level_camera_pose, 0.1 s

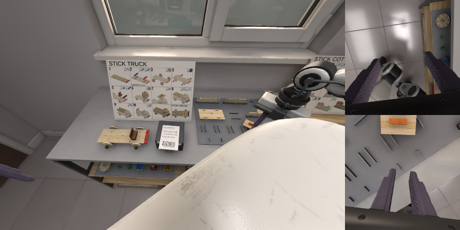R 354 412 265, -1 100 0, 69 1 -72, 26. L -404 353 28, 0 100 -1, 3 1 100, 86. Base. Head -33 49. Camera 500, 0 75 66, 100 0 0
R588603316499600500569501428026 L399588257500600499503501600086 B500500500 E500500

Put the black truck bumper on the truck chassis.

R604604316500600500547500412026
